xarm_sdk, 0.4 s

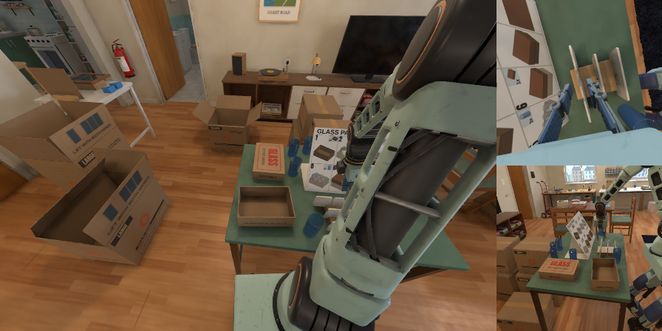R 372 -269 125, -3 -25 -97, -99 13 0, 35. Base. Camera 0 133 666, 70 -2 -72, -3 -100 0
arm.set_servo_cartesian([372.5, -268.5, 125.1, -179.9, -14.3, -97.5])
arm.set_gripper_position(216)
base.move(0.0, 0.0, 0.0)

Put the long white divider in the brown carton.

arm.set_servo_cartesian([372.3, -267.2, 84.4, -180.0, -14.0, -97.5])
arm.set_gripper_position(121)
